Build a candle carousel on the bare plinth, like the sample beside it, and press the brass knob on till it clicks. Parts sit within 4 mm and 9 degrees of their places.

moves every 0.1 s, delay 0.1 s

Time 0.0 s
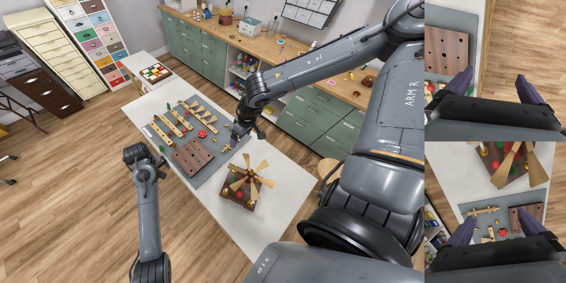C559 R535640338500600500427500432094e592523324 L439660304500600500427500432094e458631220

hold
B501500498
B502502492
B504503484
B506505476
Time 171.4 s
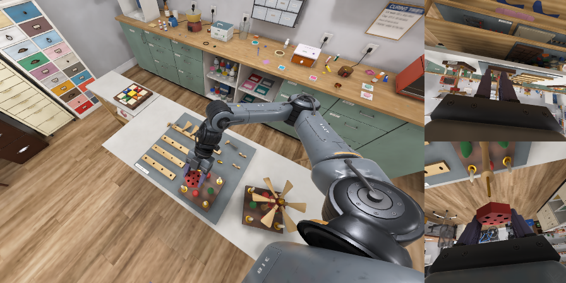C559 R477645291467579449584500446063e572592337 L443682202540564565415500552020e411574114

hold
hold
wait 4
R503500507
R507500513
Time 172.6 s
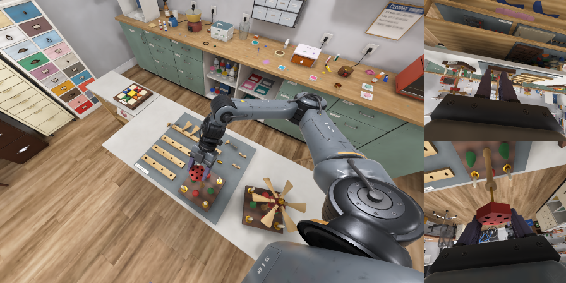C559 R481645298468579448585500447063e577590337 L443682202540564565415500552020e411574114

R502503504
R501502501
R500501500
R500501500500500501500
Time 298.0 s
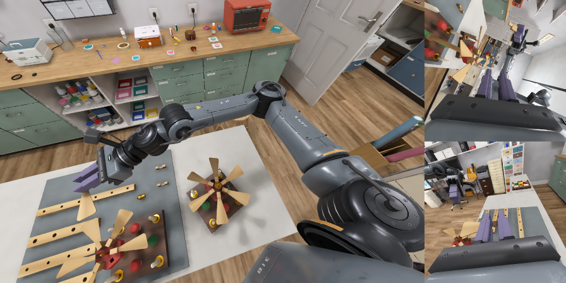C560 R413592270415526454453504588017e540580334 L400595217574520565501404527019e410566112

R509503476505495493500 L498509468494502498500
R512504466508494491500 L497514462493502498500
R515505455510491489500e473472491 L497518455493503498500
R517508451510491488500e468471486 L495523452492503498500
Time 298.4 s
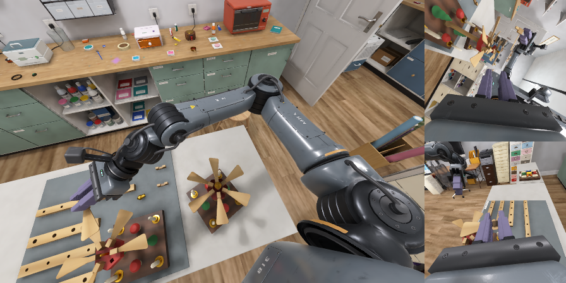C560 R418593257424541450445501584017e533573332 L398600199576523561499407537019e412556111

R517510451510491488500e466471482 L495528454492502498500
R517512454510491489500e466474479 L495533458492502498500
R516515459509491489500e468478477 L496537461492502498500
R512518468508492490500 L496538467492502498500
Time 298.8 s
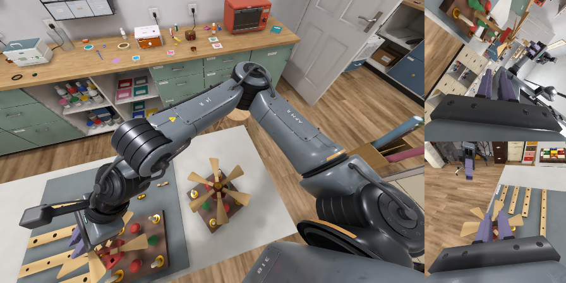C560 R425598235440561448434499575017e519561325 L396612179579527556497412547019e411539121

R508521479506494492500 L497538473493502498500
R505520490503497496500 L499530481495501499500
R502518497 L500521489497501500500
R500512500 L500512494
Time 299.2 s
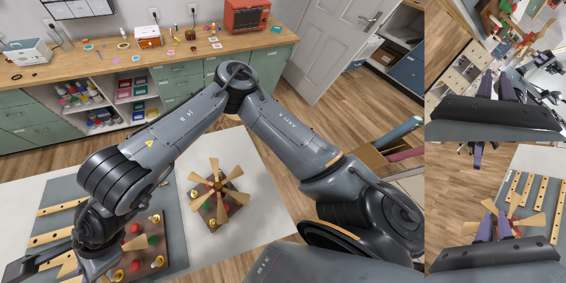C560 R429606225452572449427500569017e510557318 L395627167581530551496417556019e404541129

R499506500 L499506497499500500500
hold
hold
hold
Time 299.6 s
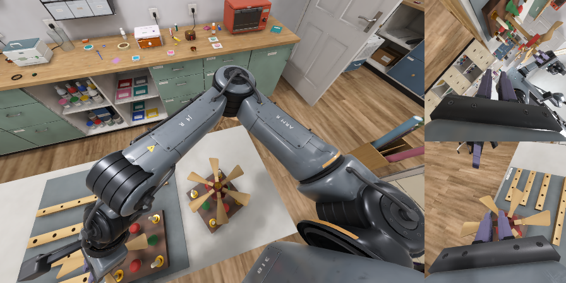C560 R429610225452572449427500569017e510559318 L395630165581531550496418557019e403543130

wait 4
R501501500501500500500
R501504500
R501505500
R501505500
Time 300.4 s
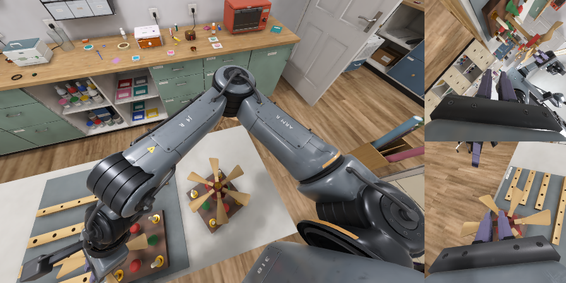C560 R429611225452572450427500569017e510559318 L395630165581531550496418557019e403543130

R500504500
R500504500
R500504500
R500504500
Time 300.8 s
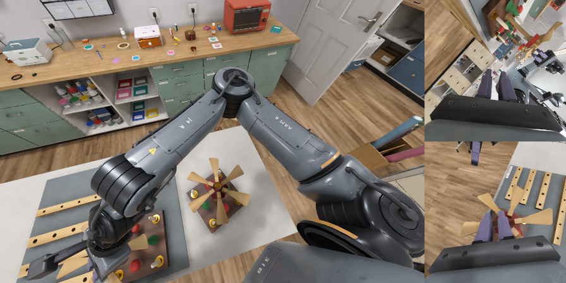C560 R429613225452572450427500569017e510561318 L394630165581531550496418557019e403543130

R500504500
R500504500
R500505500
R500506500
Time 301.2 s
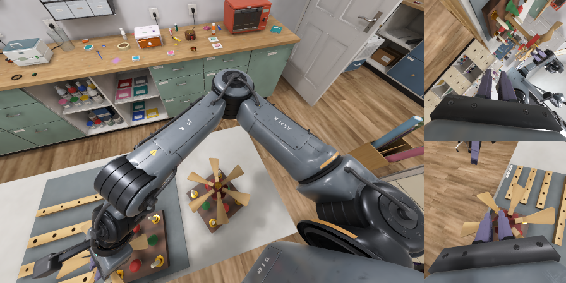C560 R429615225452572450427500569017e509562318 L394630165581531550496418557019e403543130

R500506500
R500504500
hold
hold
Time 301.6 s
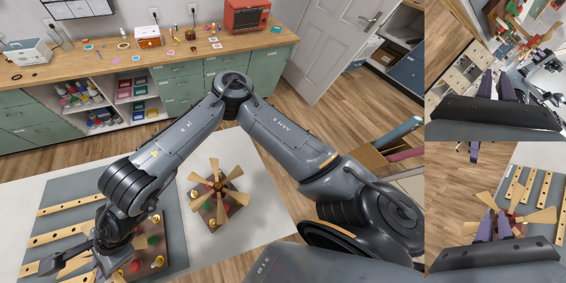C560 R429616225452572450427499569017e510563318 L394630165581531550496418557019e403543130

R500500500500500500500
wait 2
L500500500
R500500500500500500510
R500500500500500500506
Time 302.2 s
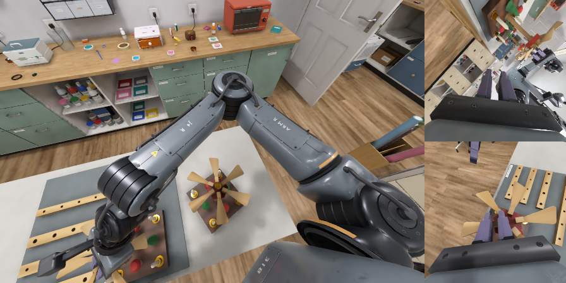C560 R429616225452572450427499569017e510563318 L394630165581531550496418557019e403543130

hold
hold
hold
hold
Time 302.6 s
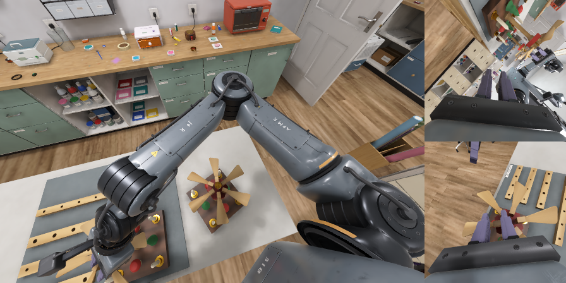C560 R429616225452572450427499569022e510563318 L395630165581531550496418557019e403543130

R501498501 L499499501
R504493504 L493497504500497499500
R507487507 L488495506501495499500
R509480509 L489496506501496499500
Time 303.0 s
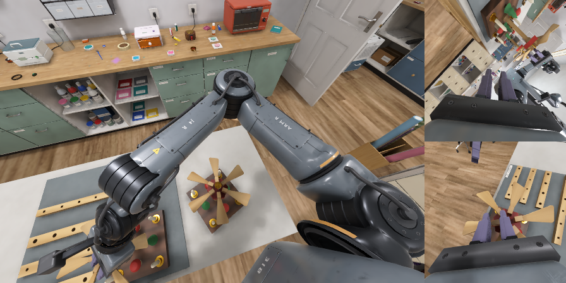C560 R430615226452572450427499569023e510562319 L393630166580531551494418557019e403544129

R510477509 L492499505501497500500
R508481508 L495500503501498500500
R505487505
R502493503 L499500500
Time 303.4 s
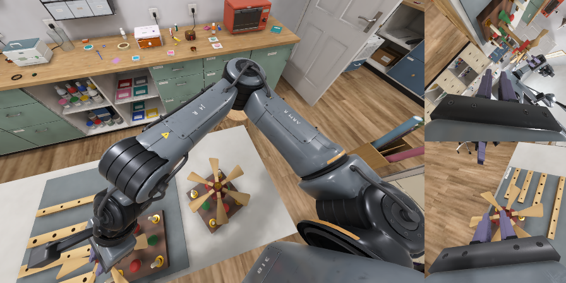C560 R434605230452572450427499569023e515557322 L389629168578529556491417555019e404546127

R501497501
hold
R500499500
hold
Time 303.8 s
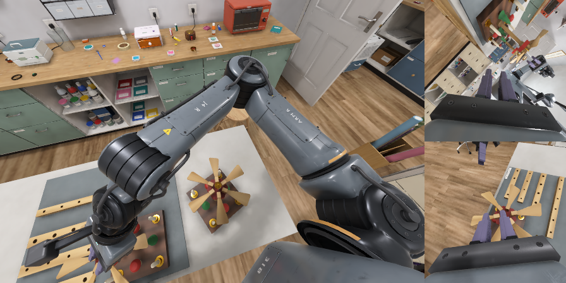C560 R435604231452572450427499569023e516556322 L389629168578529556491417555019e404546127

hold
B500500499
B500500493
B500500483
B500500472
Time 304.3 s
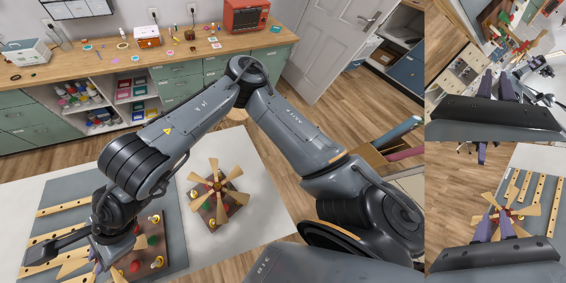C560 R435604231451572450428499569023e517556322 L389629169578529555491417556019e403546128

B500500463
B500500454
B500500445
B500500438
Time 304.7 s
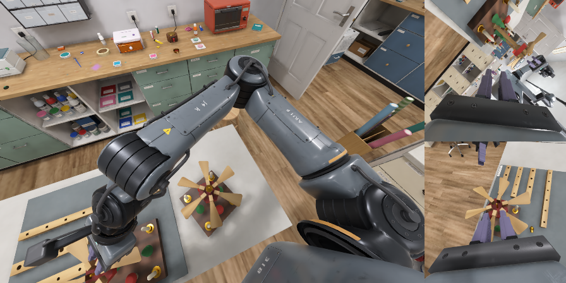C560 R437603232451572451429499570023e521555322 L391628170579529554492417556019e404545129

B500500432
B500500427
B500500424
L500500500500499500500 B500500423
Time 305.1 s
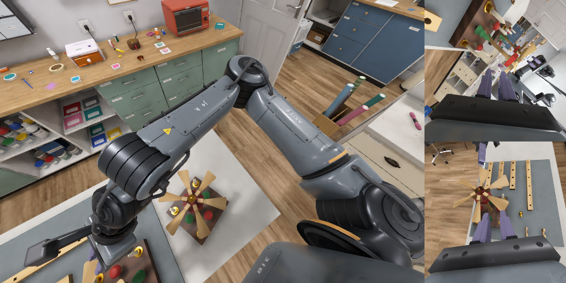C559 R441602236450572451430499571023e525555326 L394627175580529553493417556019e407545134

B500500422
B500500423
B500500426
B500500430
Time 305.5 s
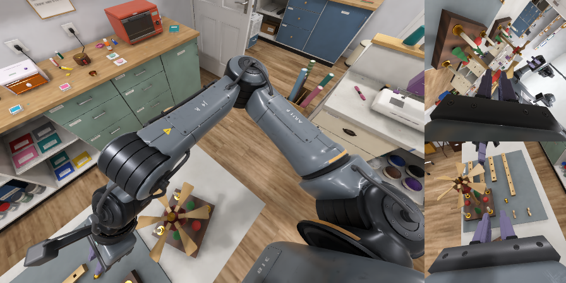C559 R437604235450572451429499571023e521557325 L390629174579529554492417556019e403547133

B500500434
B500500441
B500500449
B500500458
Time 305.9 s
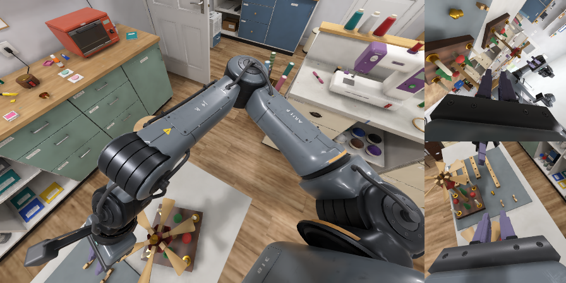C560 R436604233450572451429499570023e519557322 L389629171579529554492417556019e402547130

B500500467
L500500500 B500500477
B500500487
hold
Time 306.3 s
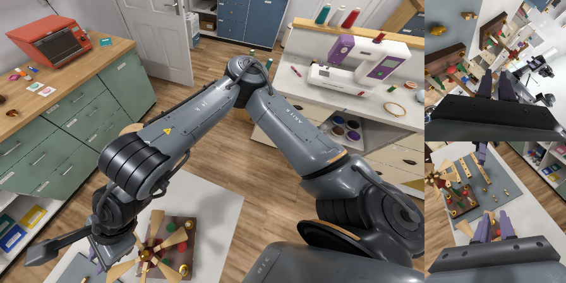C560 R435600234452572450427499569023e517552326 L390625171577529556491417555019e405542130

hold
hold
hold
hold
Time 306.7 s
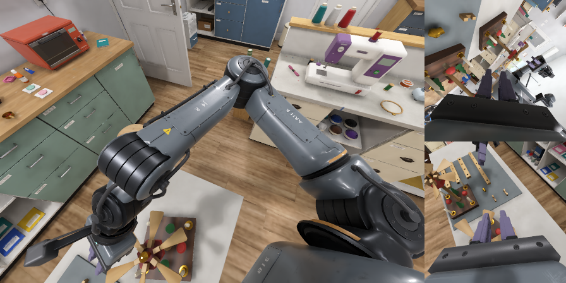C560 R435600233452572449427499568023e516552326 L390624170577529557490417555019e405542129

L500500499502501503500
L501501498503502507517
L502501498505503510500
L502502497506504513500
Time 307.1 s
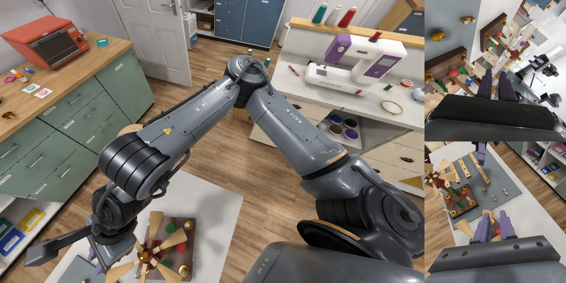C560 R435600233452572449427499568023e516552326 L391625170576533556497415553019e406541129

L502502496507505515500
L503502495508505515500
L503503495508504515500
L503503495507504515500
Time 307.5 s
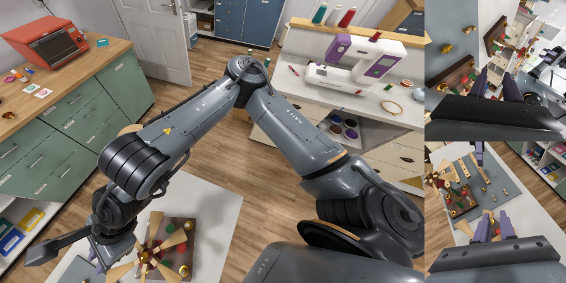C560 R435600233452572449427499568023e516552326 L392626169572542555517412544036e410536126

L503503495507505515500
L503503495507505515500
L503504495507505515500
L503505495508505515500
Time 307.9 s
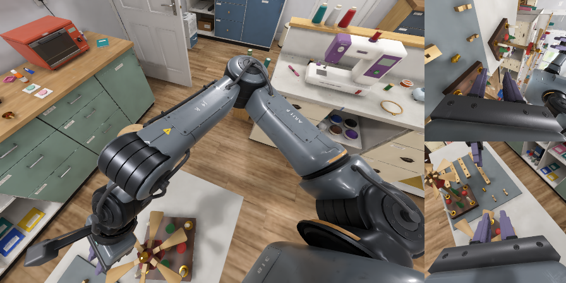C560 R435600233452572449427499568023e516552326 L393627166565552556540414532036e415532121

L503506495508504515500
L503506495507504515500
L504506494507505515500
L503507494507505515500
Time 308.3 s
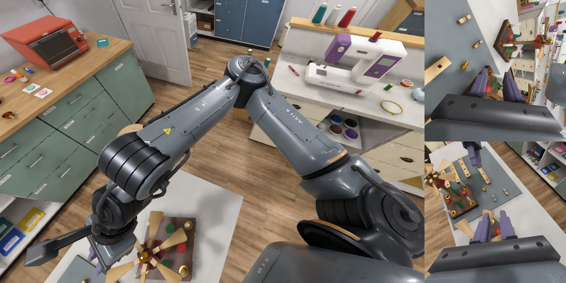C560 R435600233452572449427499568023e516552326 L394630164556559558561423519036e420529117

L503509495508504515500
L503510495508504515500
L503510495507505515500
L503511495507505515500
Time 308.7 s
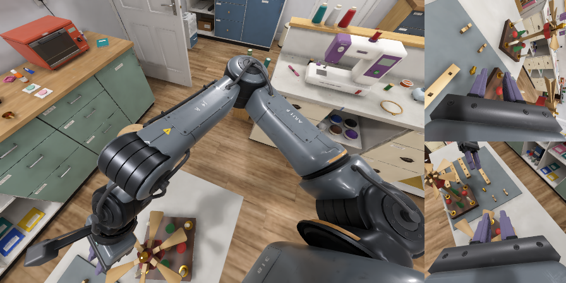C560 R435600233452572449427499568023e516552326 L396634162544565562580441505036e425527114

L503513495507504515500
L502514496508504515500
L502515496508505515500e504507492
L502517496507505515500e503508492
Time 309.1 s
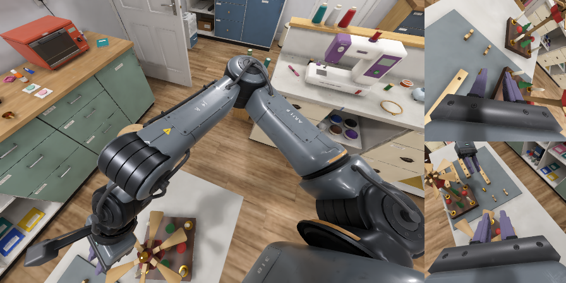C559 R437603230452572449427499568023e518555323 L399642157534567566591459494036e429530109

L502518496507504515500
L502519497507504515500
L502520498507504514500
L501519498506504513500
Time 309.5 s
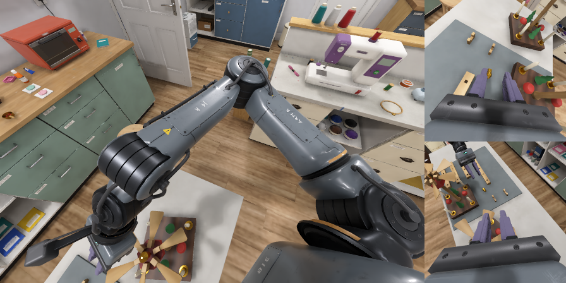C560 R435600233452572449427499568023e516552326 L398648158523566572597485483036e428532109

L501514498504503510500
L500509499503502506500
L500505499502501503500
L500503499501500502500
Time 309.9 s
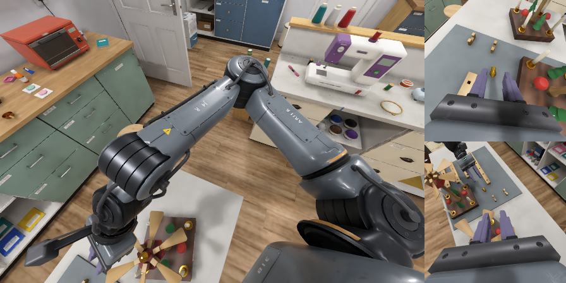C560 R435600233452572449427499568023e516552326 L398653158517564575598498479036e426537107

hold
hold
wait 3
L501507505
L502515510
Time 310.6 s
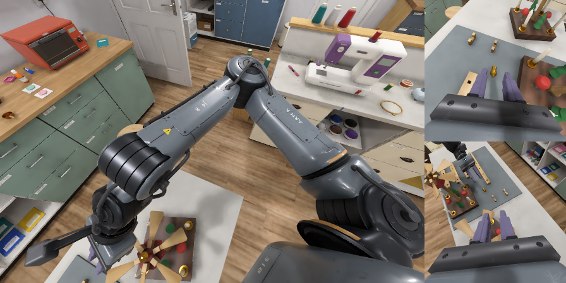C560 R435600233452572449427499568023e516552326 L398654157516564575598500479036e426538107

L503520513
L503522514501499500500
L503521514
L503518512500500500500
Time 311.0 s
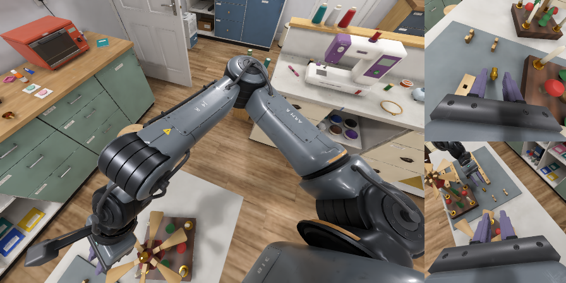C560 R435600233452572449427499568023e516552326 L399662163516563576598500479036e423545107

L502514509
L501510507
L501506504
L500504502
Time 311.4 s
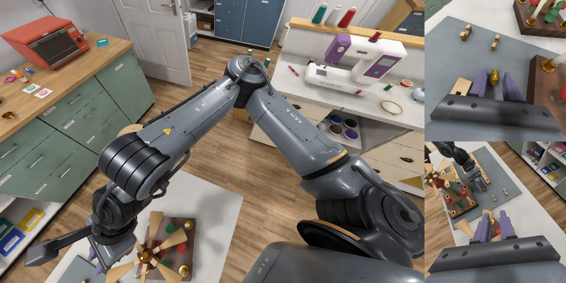C560 R435600233452572449427499568023e516552326 L400669167516563576598500479036e420550108

hold
hold
L500500500500500500464
hold
hold
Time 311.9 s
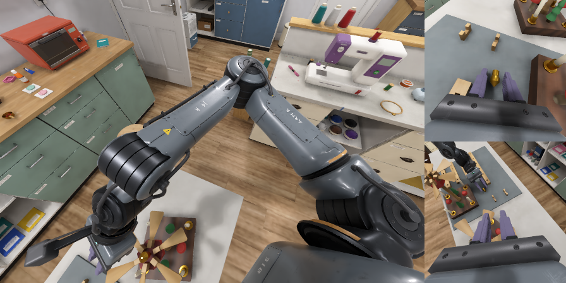C560 R435600233452572449427499568023e516552326 L400670168516563576598500479036e420551108

hold
hold
hold
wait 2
R500490500 L500491500
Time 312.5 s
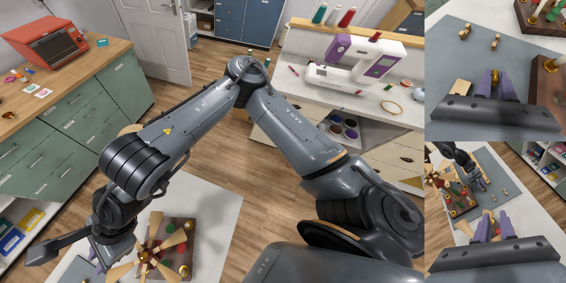C560 R435600233452572449427499568023e516552326 L400670168516563576598500479021e420551108

R500480500 L499481500
R500478500 L494475497498498501500
R500483500 L488474493495496501500
R500488500 L476477486491493501500
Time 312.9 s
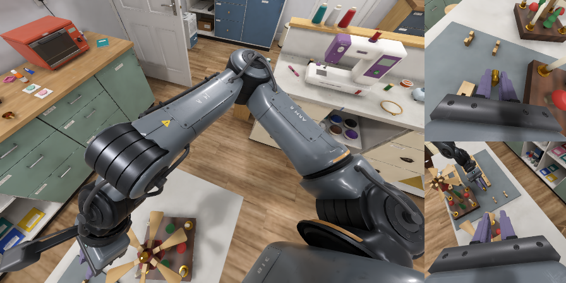C560 R435592233452572449427499568023e517548325 L399662167514565575598500482021e422545108

R499494500 L465482481489490501500
L458486477488489501500e509487499
L455490475488490501500e505492500
L454493475488490502500e499494504
